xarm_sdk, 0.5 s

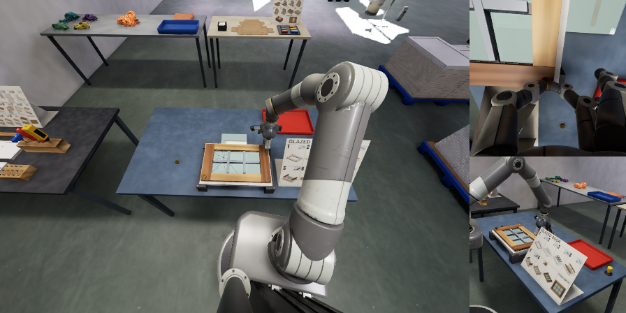R 615 102 926, 0 0 -100, 99 17 0, 2, tips 0 -14 172, 30 96 176, 0 11 175, -30 108 170. Base. Head 11 57. Camera 8 171 1681, 53 10 -84, 19 -98 0
arm.set_servo_cartesian([615.4, 101.7, 925.9, 179.8, 0.2, 99.8])
arm.set_gripper_position(12)
arm.move_thumb(0.0, -14.1, 172.4)
arm.move_index(30.3, 95.9, 175.9)
arm.move_middle(0.0, 11.3, 174.6)
arm.move_ring(-30.3, 108.2, 170.1)
base.move(0.0, 0.0, 0.0)
head.move(11.1, 57.0)

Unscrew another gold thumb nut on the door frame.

arm.set_servo_cartesian([612.6, 99.0, 921.0, 180.1, -0.5, 161.7])
arm.set_gripper_position(2)
arm.move_thumb(0.0, -3.0, 167.5)
arm.move_index(30.3, 94.7, 176.7)
arm.move_middle(0.0, -9.5, 163.8)
arm.move_ring(-30.3, 108.8, 169.6)
base.move(-0.1, 0.0, 0.0)
head.move(11.1, 57.1)
